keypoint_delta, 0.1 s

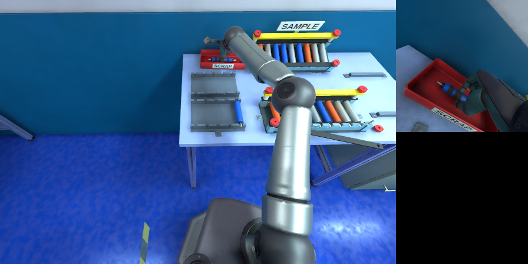R 124 556 787, -1 99 14, 4 -14 99, 9, tips 15 30 124, 15 63 125, 7 45 63, -11 43 56, -22 42 51. Base. Camera 573, 0 85 53, 100 0 0

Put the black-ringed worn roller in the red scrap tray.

R500500500500501496500500504t500497500i500503500m500500500r500500500l500500500 B500500500
